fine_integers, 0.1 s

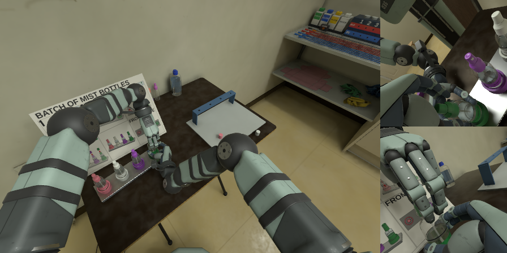R 548 163 53, 47 84 -25, 87 -49 0, 25, tips 14 18 105, 20 56 105, 6 56 105, -8 37 47. L 549 161 104, 2 2 -100, 85 53 2, 36, tips 13 -15 104, 20 -64 105, 6 -64 105, -8 -33 55. Base. Head 0 48. Camera 134 1 659, 67 0 -75, 0 -100 0
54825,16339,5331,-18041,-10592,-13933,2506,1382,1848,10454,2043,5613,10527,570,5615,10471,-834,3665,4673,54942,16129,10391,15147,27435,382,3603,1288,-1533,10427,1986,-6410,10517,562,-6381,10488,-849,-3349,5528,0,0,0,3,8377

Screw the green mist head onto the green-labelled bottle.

54871,16359,5329,-18041,-10601,-13948,1025,1527,4708,9461,1859,4280,10107,516,4534,10050,-832,3669,4665,54871,16266,10391,9113,29930,338,3613,1299,-1468,10427,1967,-6429,10530,561,-6421,10501,-851,-3348,5538,-10,1,0,-2,8374
